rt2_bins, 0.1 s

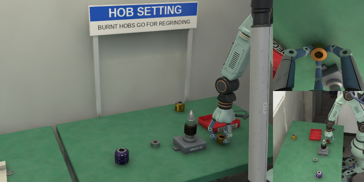R 295 76 27, 0 0 -100, -50 87 0, 36, tips 0 -26 146, 23 14 146, -22 13 146. Camera -756 785 701, 90 -27 -35, -29 -96 0

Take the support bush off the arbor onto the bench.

0 128 128 127 128 128 128 216 128 119 132 139 134 134 117 134 135
